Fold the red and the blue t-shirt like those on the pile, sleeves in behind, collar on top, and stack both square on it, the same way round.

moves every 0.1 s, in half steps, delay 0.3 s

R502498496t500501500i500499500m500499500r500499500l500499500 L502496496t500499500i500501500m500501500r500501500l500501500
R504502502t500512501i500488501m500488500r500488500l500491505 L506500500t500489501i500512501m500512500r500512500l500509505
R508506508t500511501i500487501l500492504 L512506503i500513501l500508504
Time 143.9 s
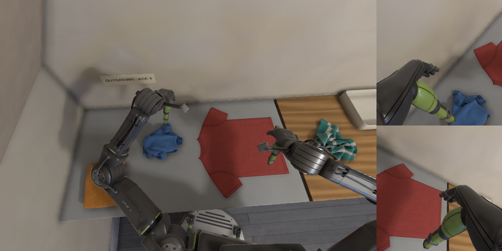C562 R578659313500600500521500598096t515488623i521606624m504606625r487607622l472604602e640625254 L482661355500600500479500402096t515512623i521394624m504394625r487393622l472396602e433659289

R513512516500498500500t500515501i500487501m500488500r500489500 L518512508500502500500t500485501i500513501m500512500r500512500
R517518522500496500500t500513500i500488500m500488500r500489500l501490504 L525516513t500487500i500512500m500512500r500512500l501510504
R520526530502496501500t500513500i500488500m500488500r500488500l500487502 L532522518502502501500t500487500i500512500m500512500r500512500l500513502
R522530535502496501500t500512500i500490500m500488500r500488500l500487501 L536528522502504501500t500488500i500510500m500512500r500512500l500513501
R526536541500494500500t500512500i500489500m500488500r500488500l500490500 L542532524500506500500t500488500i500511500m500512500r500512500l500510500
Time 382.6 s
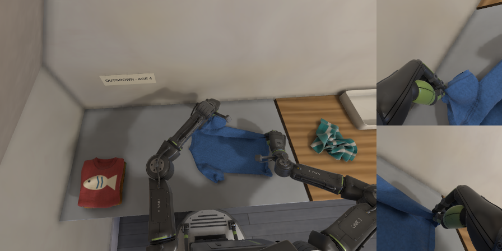C562 R608719351509584553513446583000t515541625i522553626m502549625r488547622l473549609e661667266 L535709378503600506458506410000t512461624i522452625m503451625r487453622l472451609e475671296

R498492499 L492476462520484493500
R499492497500500500500 L490482450520486493500
R499492497 L488488445520486493500
R497496497 L490498446519486495500
R498500495502500501500 L492508447519486495500
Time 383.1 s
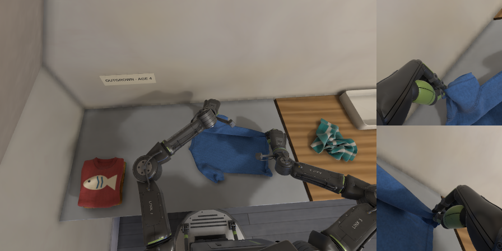C562 R608718352509585553513447584000t515541625i522553626m502549625r488547622l473549609e661666266 L534700373506597522471523407000t513461624i522452625m503451625r487453622l472451609e464666293

R499506493 L492518447519486495500
R498508490e500506500 L492524447519486497500e478522491
R498508490503500499500e499504502 L493530449519488497500e485524494
R498506490e503504499 L492530451519488497500
R497506492 L492532456516488498500
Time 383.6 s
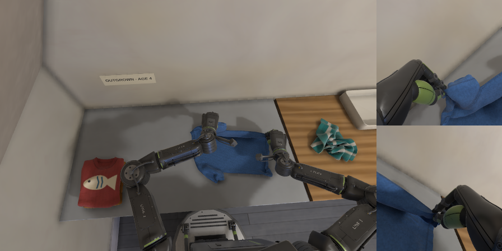C562 R608718351508584553514446583000t515541625i522553626m502549625r488547622l473549609e661666265 L532701361507592539483539410000t513461624i522452625m503451625r487453622l472451609e453670289

R499508493 L492534458513490499500
R498506495 L494532463513492499500
R498506495502500501500 L495534465513492499500
R498504495 L495532470511494500500
R498504495 L496528474509494499500
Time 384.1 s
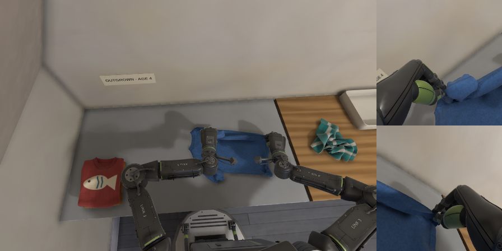C562 R607721349509584554513445583000t515541625i522553626m502549625r488547622l473549609e661667265 L530710348504584555494555417000t513461624i522452625m503451625r487453622l472451609e450678288

R498502495501500498500 L495524481507494499500e506516500
R497502497 L496522483506496500500
R499502497 L497516486506496500500
L498512488
hold
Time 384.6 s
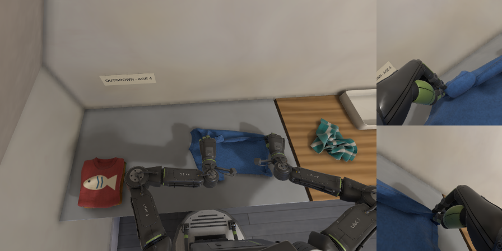C562 R607722349509583555513444582000t515541625i522553626m502549625r488547622l473549609e661669266 L529718341502578562499562422000t513460624i522452625m503451625r487453622l472451609e451686287

hold
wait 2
L498494504
L501492509498500499500
L504492512496500500500
L505494515494500500500
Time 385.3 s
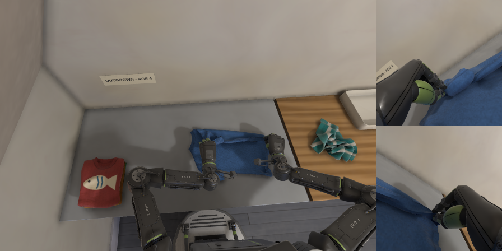C562 R607723349509583555513444582000t515541625i522553626m502549625r488547622l473549609e661669266 L529720340501577564500564423000t513460624i522452625m503451625r487453622l472451609e452688287

L505498515494500500500
L505506513491500501500
L505510509491500501500
L502510505494500500500
L499506502
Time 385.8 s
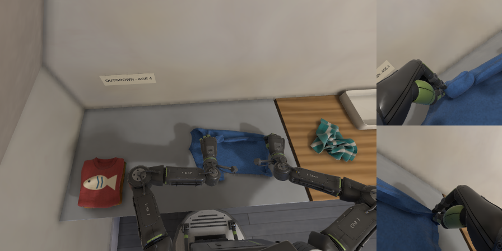C562 R607723349509583555513444582000t515541625i522553626m502549625r488547622l473549609e661669266 L530720344500580560500560420000t513460624i522452625m503451625r487453622l472451609e453687288

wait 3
L499498497500500500500
Rt504531485i497480491m503494497r499502500l499502500 L499498497497500501500t506470485i497516492m502507495r500498500l500498501
R497498497496500500500t502513493i498495497m502504499r499507501l498508501 L499496497494500500500t504487494i499501499m501496499r499490501l498491501
R497496497493500501500t501491499i499511499m501513500r499519500l498518501 L499494497490500498500t503508499i500485500m500482501r500485501l499481501
R497494497490500502500t501483500i499511499m501515500r499520500l500519500 L497494497489500500500t502516501i500481501m500486500r500483500l500479500e501486503
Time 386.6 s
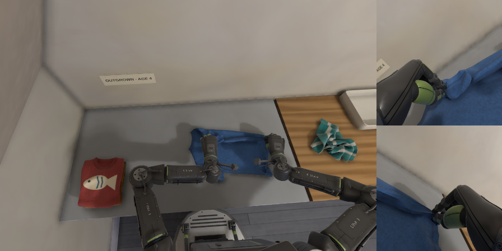C562 R607723349509583555513444582000t515541625i522553626m502549625r488547622l473549609e661669266 L531722345500583556500556417000t513460624i522452625m503451625r487453622l472451609e454687289

R499496497490500502500t501480501i500517499m501515500r501515499 L497494497491500501500t503520502i499482500m501484500r501489499l501486499
R499496497491500501500t500487501i500511500m500511501r501508500l502507499 L499494497491500501500t500513501i499488500m501492499r500492499l501493499
R499496497491502501500t500496500i500505500m500505500r501503500l501504500 L499494497491500501500t500504500i499496500m500496500r500495500
R499496497491500501500 L499496497491500501500l501499500
R499496497493500501500i500499500l500501500 L497496497492500499500t500499500i500501500r500498500
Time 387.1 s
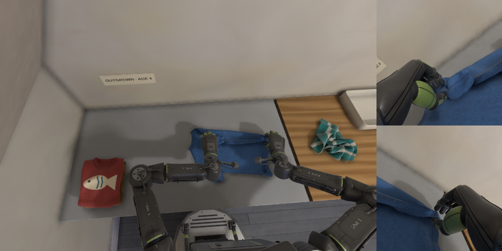C562 R607723348508587549514450586022t515528624i521565625m504564625r487567622l472568610e661667265 L531722345500587550500550413023t515472624i522434626m504435625r487435622l472430610e454685289

hold
hold
hold
hold
R498488495498500499500 L497490492498500499500
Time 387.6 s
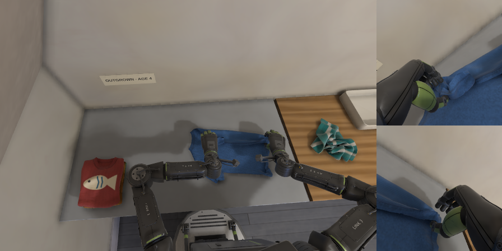C562 R607723348507590543515456589031t515524624i521570625m504569625r488570622l473572609e661666265 L531721344500590543500543410031t515476624i521431626m504431625r487430622l473428609e454684289

R498476490494498500500 L495478485494500500500
R498464484487498501500 L494466474489500500500
R496462474482498501500 L494460463485498500500e497466503
R494464463478496502500e508476480 L498462454478494500500
R493472454473492502500e510476476 L503466447472492499500
R492478447472492504500e511478474 L508472440470490498500
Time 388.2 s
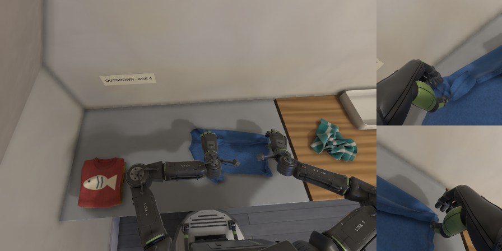C562 R607719346506592539514461591031t515524624i521570625m504569625r488570622l472572609e662664263 L530717341500592539500539408030t515476624i521431626m504431625r487430622l473428609e453682289

R490486440471492503500 L507480438470490498500
R491490438471492501500 L507486438472490499500e522488509
R489496437474492500500e503496488 L508494440473490497500e517472507
R490500440478494502500e507500483 L509498443476492496500e514462504
R491504444480494502500 L507500447477492497500e510462502
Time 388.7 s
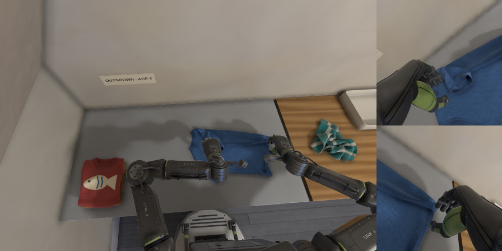C562 R605713332502599516509484598031t515524624i521570625m504569625r488570622l472572609e665659257 L531710326499599516508516402030t515476624i521431626m504431625r487430622l473428609e457675291

R492504456482496501500 L505504457481494499500e510478502
R493502471487496499500 L503502471487496499500e508484501
R495500485 L500500485
hold
L498498499498500499500
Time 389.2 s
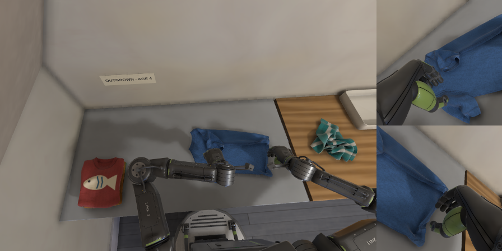C562 R603714318500600497503503600031t515524624i521570625m504569625r488570622l472572609e666659253 L533710312501600496515496401030t515476624i521431626m504431625r487430622l473428609e460667292

hold
hold
R498498495 L497498492502496501500e506490500
R497500492502500501500 L495500487504490502500e506480500
R496502488 L495502481504482500500e511472500
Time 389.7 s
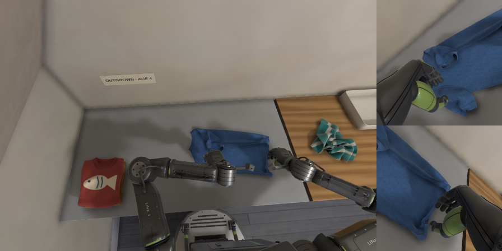C562 R602714315501600493502507600031t515524624i521570625m504569625r488570622l472572609e666659253 L534710309501600491516491402030t515476624i521431626m504431625r487430622l473428609e460666292

R495504485502500501500 L493508475504476500500e517470501
R494506484 L493512475504474502500e523468501
R494510484504498502500 L493518475504472502500e530468502
R495514485 L492524477506470502500e533472503
R496514488504500500500 L495526481506470502500e538474503
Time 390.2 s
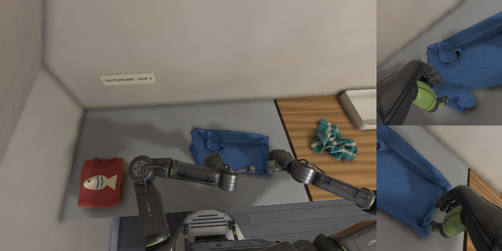C562 R602715313500600494502506600031t515524624i521570625m504569625r488570622l472572609e667660252 L533711307502600494526494404030t515476624i521431626m504431625r487430622l473428609e463661292

R498518490 L497528481506472502500e540480504
R498522490503498499500 L498532484504472502500e542484502
R497524492502498501500 L498536488504478502500e538488503
R499528493 L499538491502486501500e531506504
R498524495 L499532493500492500500e517514505
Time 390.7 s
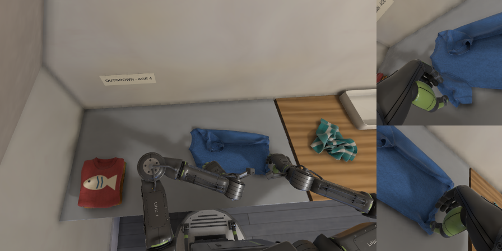C562 R601719310500600497502503600031t515524624i521570625m504569625r488570622l472572609e668662250 L531718301501600499553499415030t515476624i521431626m504431625r487430622l473428609e471654293

R497518497 L498524495500494500500
R496508498 L499512497
hold
hold
hold
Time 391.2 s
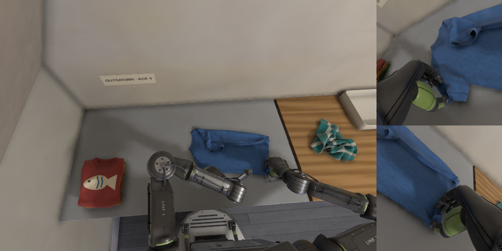C562 R601726309499600498501502600031t515524624i521570625m504569625r488570622l472572609e668664251 L531727299500600501564501423030t515476624i521431626m504431625r487430622l473428609e478655294

hold
R499500497 L496502498
R499504497 L496504498
R498504499 L499504497
R498504499 L501504498
L498504499
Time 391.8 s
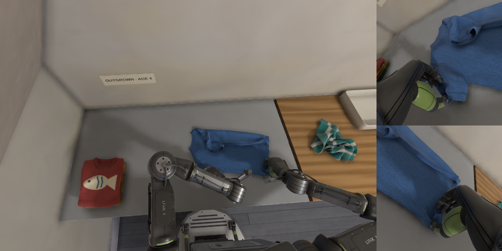C562 R601727309499600498501502600031t515524624i521570625m504569625r488570622l472572609e668664251 L531728299500600501564501423030t515476624i521431626m504431625r487430622l473428609e478655294

R499502497 L498504499
L498504499
R499502497m500501501 L498504499
hold
L498504499
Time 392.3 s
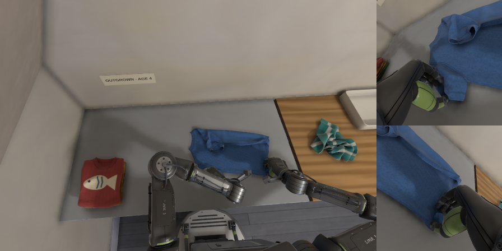C562 R601728309499600498501502600031t515524624i521569625m504569625r488570622l472572609e668665251 L531729299500600501564501423030t515476624i521431625m504431625r487430622l473428609e478656294

hold
Lm501499500
R498504499m499501501
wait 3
Rt500505500i500495500m500496501r500494500l500495500 Lt500495500i500505500m499504500r500505500l500505500
R500502500 L496504500
R499504502t500505500i500495500m500496500r500494500l500495500 L495504502i500505500m500504500r500505500l500505500
R498504504t500505500i500495500m500495500r500494500l500495500 L495504502t500496500i500506500m500504500r500505500l500505500
Ri500495500m500496500r500494500l500494500 L495504502t500496500i500505500m500504500r500505500l500505500
R499502502t500504500i500495500m500496501r500494500l500494500 L495504502t500496500i500506500m500504500r500505500l500505500
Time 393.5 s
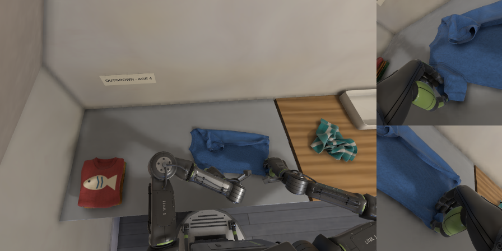C562 R601728309500600499501501600024t515527624i521566625m504566625r488566622l472568609e668665251 L531730299500600501564501423025t515473624i521434626m504433625r487433622l473432609e478656294

R499502502t500505500i500495500m500497501r500494500l500494500 L495504502t500496500i500506500m500504500r500505500l500505500
R498504504i500494500m500497501r500494500l500494500 L497504503t500496500i500506500m500504500r500505500l500505500
R498504504t499505500i500494500m500496501r500494500l500494500 L497504503t500496500i500506499m500504500r500505500l500505500
R499504502t499505500i500494500m500496501r500494499l500494500 L495504502t500495500i500506499m500504500r500505500l500505500
R499504502t499506500i500494500m500496501r500494499l500494500 L495504502498500499500t500495500i500506500m500504501r500505500l500505500
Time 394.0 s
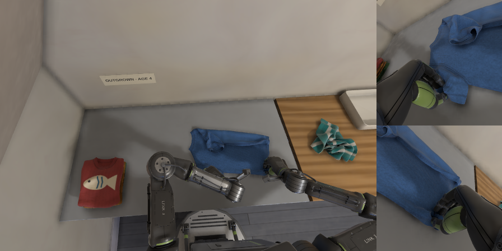C562 R601728310500600499501501600012t516532625i521559626m504559625r488557622l472560609e668664252 L530730300500600502564501423013t515468624i521441626m504439625r487441622l472439609e477656294

R499504502t500507500i500493499m500496501r500495500l501494500 Lt500495500m500504500r500506500l500505500
R499504502t500508499i500493498m500496500 L497504501t500494500i500505499m500505500r500506500l500505500
Rt500504498m500495500 Lt500493500m500505500l500504500
R498504499t500506498i500497499m500497500 Lt501497499m500505500
Rt501520493i499492497m501497498 Lm500506500
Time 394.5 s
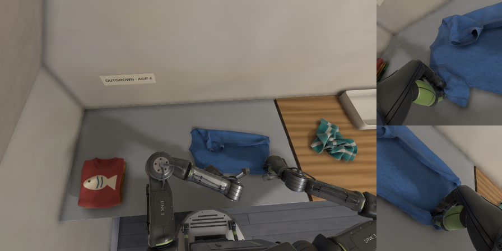C562 R601728311500600499501501600002t515536626i521552626m504553625r487548621l472551610e668664252 L530729301500600501564501423002t515464625i521449626m504445625r487448622l472447609e476656294

R498502499t503533487i498486494m501495496 Lt501488496i499505498m500503498
Rt505542480i497481491m501492495 L496504498t503474491i499511496m501505497
R500502500 Lt505463484i498516493m501507495
Lt505462481i498519491m501508495
R498502499 Lt505462481i497520491m501509495
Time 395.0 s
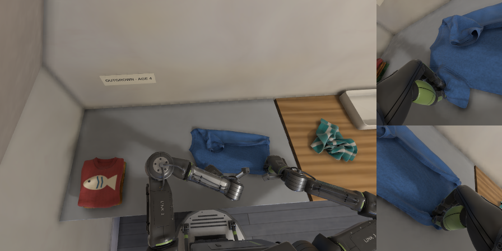C562 R601728311500600498501502600000t515536626i521549625m504550625r487547622l473549610e667664253 L530729301500600501564501423000t514465625i521450625m504450626r487453622l472451609e476656294

hold
Lm500509495
hold
hold
hold
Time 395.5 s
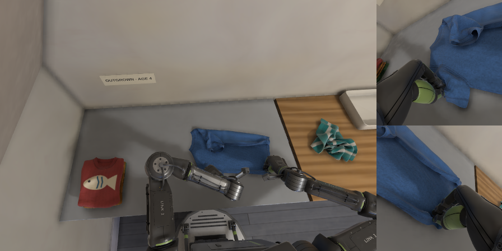C562 R601728311499600498501502600000t514538625i522549625m504550625r487547622l473549610e667664252 L530729301500600501564501423000t514460625i521449626m505450625r487453622l472451609e476656294

hold
Li498521490
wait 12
R498500499 L496496500500502500500
R498498499 L492488499498504499500
R498494499498500499500 L486480498498508499500
R499490497 L483472499498510499500
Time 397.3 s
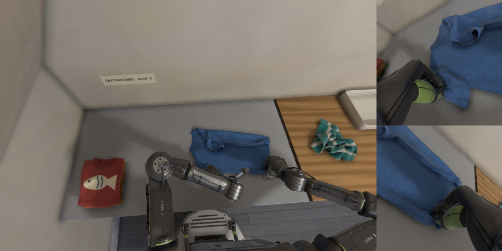C562 R601728311500600498501502600000t514538625i522549625m504550625r487547622l473549610e667664252 L529729301500600501564501423000t514459625i522449626m503450625r487453622l472451609e476656294

R499486497498500499500 L483464499496512498500
R499484497496500498500 L483458499494516498500
R499482502492502499500 L486452503493518497500
R498478504489502500500 L491448511492520494500
R502478505487504499500 L494448526490522494500
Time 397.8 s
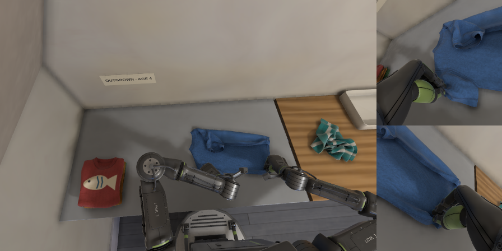C562 R601726311500600496501504600000t514539625i522549625m504550625r487547622l473549610e667664252 L526723301501600498557498418000t514459625i522448626m503450625r487453622l472451609e469653292

R503478508487504499500 L494450536487522495500
R502480510485504500500 L493454543485522494500e463486480
R504482512485504500500 L494460545485524494500
R503484514485504500500 L498466547487526495500
R503486514485506500500 L502470548487526495500
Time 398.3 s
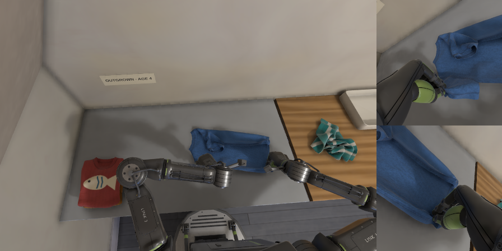C562 R601721312500599486503514599000t514539625i522549625m504550625r487547622l473549610e666660255 L524710307504599488540487409000t514458625i522448626m503450625r487453622l472451609e457648287

R504488517485506500500 L504476547486526496500
R503490519485506500500 L506482548486526496500
R501494518482506501500 L505492550486524496500
R501498518482506501500e480484526 L507504551486524498500
R502504520482506501500 L507518551486526498500
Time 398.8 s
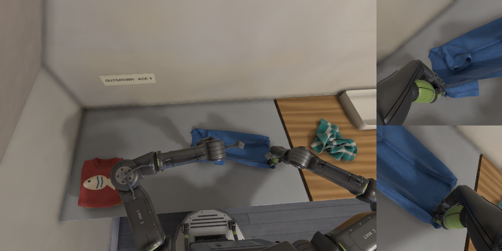C562 R603718316498596471508529595000t514539625i522550625m504550625r487547622l473549610e663657260 L525702320504596473517473405000t514458625i522448626m503450625r487453622l472451609e453648285

R502508522482506501500 L507530551487526499500
R503512519481506503500 L506536548487522499500
R502510516484506502500 L508538542488518502500
R502510512487506501500 L507536535491514501500
R501510509488504502500 L504534528493512501500
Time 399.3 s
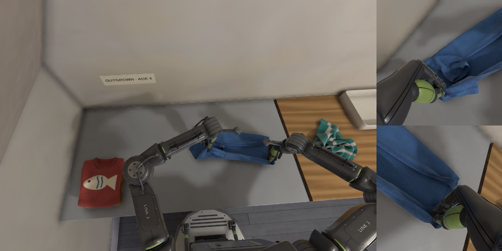C562 R603719321494589455512546588000t514539625i522550625m504550625r487547622l473549610e658654267 L527706334497591460495460409000t514458625i522448626m503450625r487453622l472451609e460654290

R500508506490502502500 L502528522493510501500
R498506506491502501500 L502526516496508500500
R498506504494502500500 L502520512496504498500
R500504500496502500500 L500514506498504499500
L498506504
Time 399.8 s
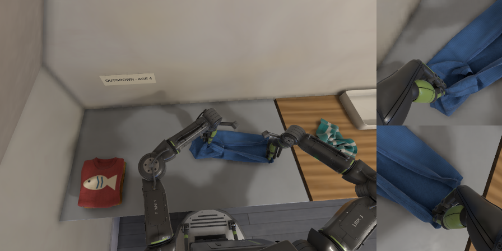C562 R604722324490583445514556582000t514539625i522550625m504551625r487547622l473549610e654655272 L528715342491587452485451414000t514458625i522448626m503450625r487453622l472451609e470662294

R499498497
hold
hold
hold
R499500497498500499500 L502498501499500502500
R500500496494500500500 L505500504497502501500
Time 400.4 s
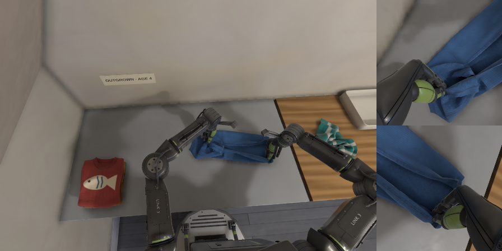C562 R604723325489581442515559580000t514539625i522550625m504551625r487547622l473549610e653655274 L529718344490587452483450415000t514458625i522448626m503450625r487453622l472451609e472664295

R500502496491500501500 L508502506
R500504496490500502500 L510504508498504499500
R499504493493500501500 L510502508498504499500
R500502494494500500500 L507502505498502499500
R500498496496500500500 L504500502
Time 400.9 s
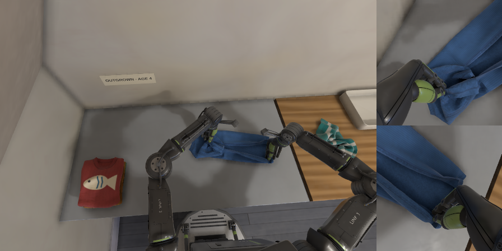C562 R604723324489579439514562577000t514539625i522550625m504551625r487547622l473549610e652656275 L530719345489586451482449416000t514458625i522448626m503450625r487453622l472451609e475665295

hold
hold
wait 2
R498496499504500500500t505533484i497484492m500494496r500502500l499503500 L498496499t505470485i497518492m502506496r500498500l500498500
Rt503513493i499499498m500505499r500507500l498509501 L498494499t503489494i499502498m501495499r500493500l498491501
R498494499504500500500t501490499i500514501m500518501r498524502l498522501 L498492499t501513500i499485500m501482501r500482501l499479501
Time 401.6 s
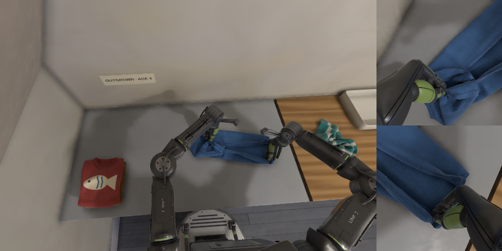C562 R604724323488575435514566574000t514539625i522550626m504551625r487547622l473549610e651656276 L532720347488586450481448417000t514458625i522448626m503450625r487453622l472451609e479666296

R500492500504500500500t501480500i500520500m501520501r499524500l500523500 L498492499t501522500i499482500m500479501r500479501l500478500
R500492500507500499500t501476501i498520499m500518501r500517499l501516499 L500494500t501525501i498482500m500482501r501486500
R498494499t500485501i499512499m500508500r501507498l501508499 L500494500t500514500i499488499m500492500r501492499
R498494499504500500500t500496500l501503499 L498494499t500504500i499495499r500495499l501497499
R498494499504500500500 L497492501i500499500m500501500
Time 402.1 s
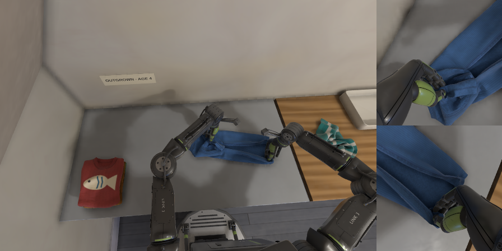C562 R604723324488577438514563576014t515534624i522561626m504565625r486566623l471567611e652656275 L532719347488586450481448417015t515466624i522438626m504435626r487437623l471433610e479665296

R498494499505500498500i500499500 Lt500499500
R498494499505500498500 L500494500r500499500
hold
R498496499
hold
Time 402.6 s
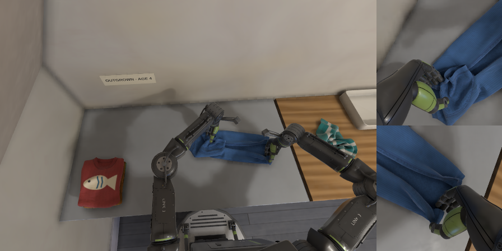C562 R604723324489581442515559579037t515521624i521573625m504573625r487573621l472575609e653656274 L532717348488586450481448417037t515480624i521427626m504427626r487428622l472425609e480665296

hold
R498488499504496500500e499490497 L498488499502502501500
R498476499509494499500 L500476500504504500500e500482496
R497462501513490499500 L499462502510504498500
R497456501516486498500 L501454503512506496500
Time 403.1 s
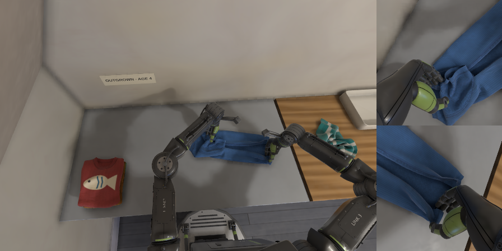C562 R604722324490581443515558580037t515521624i521572625m504573625r487573621l473575609e653655273 L532717348488586450481448417037t515479624i521428626m504428626r488427622l472425609e480664296

R496456505518480499500 L504456502513508495500
R493460506519476501500 L505462498513510495500
R493466506520472504500 L505470498513512495500
R491468505517472505500 L508472497514514493500
R491472507517472505500 L510474496514514493500
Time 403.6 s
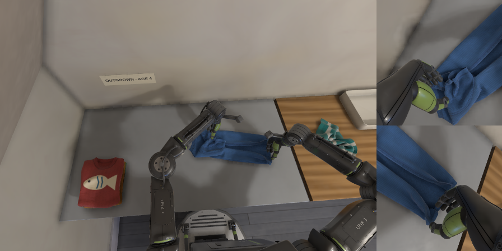C562 R604714326496588452505548588037t515521624i521572625m504573625r487573621l473575609e655652270 L533708349488590458475456414037t515479624i521428626m504428626r488427622l472425609e478659295

R488474508518472503500 L511476494513514495500
R487476505518470503500 L514480493513512495500
R485478505517472505500e506500490 L514480493514512493500
R485482505517472505500e506500490 L516484492514514493500
R482486506516472504500 L517488490513514495500
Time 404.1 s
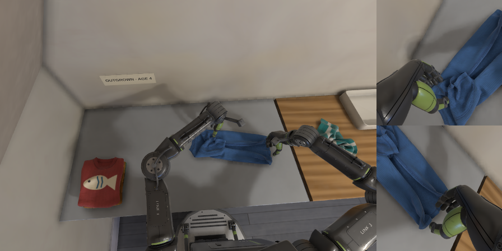C562 R603706329504595469480532593037t515521624i521572625m504573625r487573621l473575609e658653266 L535702349488595471462468413037t515479624i521428626m504428626r488427622l472425609e473656294

R485490505516474504500 L517492490513512495500
R486494503514478504500 L515492491510510496500
R488494502509484504500 L510494491508506497500
R490496502506490502500 L507496494505504498500
R496498500504496502500
